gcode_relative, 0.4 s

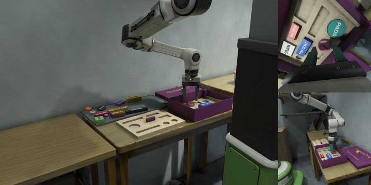R 627 -199 58, 0 0 -100, 53 85 0, 52. Base. Camera -523 523 535, 89 -33 -31, -36 -93 -2

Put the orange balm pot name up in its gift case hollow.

G91 G1 X12.9 Y43.9 Z52.9 A-0.1 B0.2 C3.0 S51.7
